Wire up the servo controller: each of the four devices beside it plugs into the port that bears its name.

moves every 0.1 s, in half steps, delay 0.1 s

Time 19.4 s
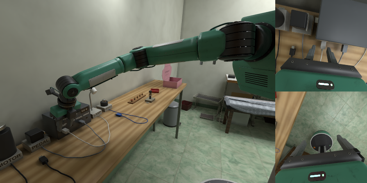C518 R636531519501600499597500525110e728487505 L416586385470594517550500587040e502510430

L504484394501508498500
L497502390500506500500
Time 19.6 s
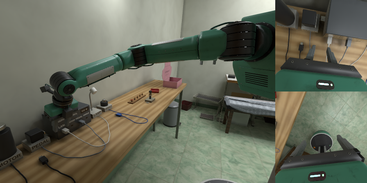C518 R637531519501600499597500525110e728487505 L417582375471594518553500585040e499508425

L493514396500506500500
L491524420500506500500
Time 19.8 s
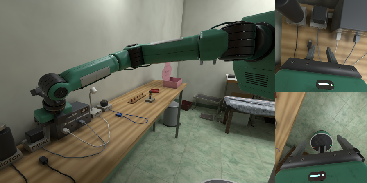C518 R636531518501600499597500525110e728487505 L417582363472594519555500584040e495508416

L491530448
L492526476
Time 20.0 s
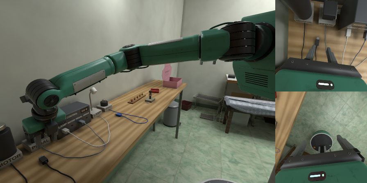C518 R636531518501600499597500525110e728487505 L415585354472594519556500583040e492509408

L496516492
hold
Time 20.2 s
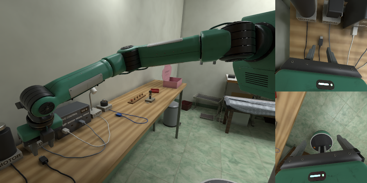C518 R636531518501600499597500525110e728487505 L414588351472594520557500582040e491511404

hold
hold
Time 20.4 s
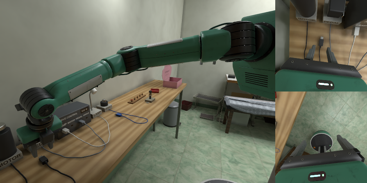C518 R636531519501600499597500525110e728487505 L414589351472594519557500582040e491511403

L497510501
L491530506
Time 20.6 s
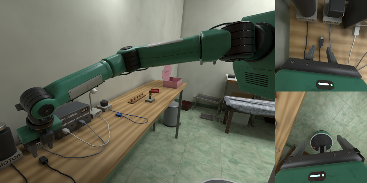C518 R636531519501600499597500525110e728487505 L414589351472594519557500582040e491511403

L484546509
L483552510501498503500
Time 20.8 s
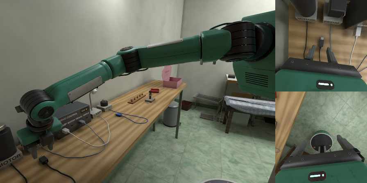C518 R636531519501600499597500525110e728487505 L413592351472594519557500582040e490512402

L487542508
L492526504
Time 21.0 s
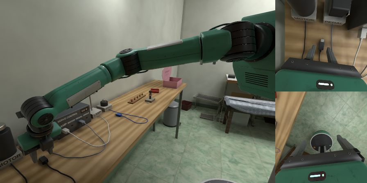C518 R636531518501600499597500525110e728487505 L411598353472594519556500583040e490514400

L496510502
L500502500
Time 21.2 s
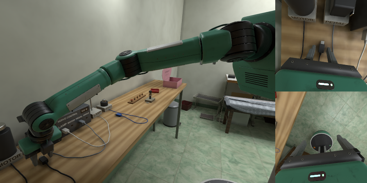C518 R636531519501600499597500525110e728487505 L410602353471594519556500583040e490516399

hold
hold
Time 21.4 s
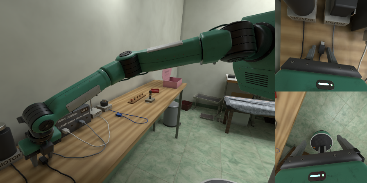C518 R636531519501600499597500525110e728487505 L410602353471594519556500583040e490516398

hold
L503496499500500500460
hold
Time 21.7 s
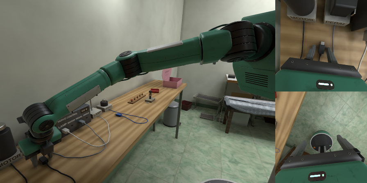C518 R636531519501600499597500525110e728487505 L410603353471594519556500583040e490516398

hold
hold
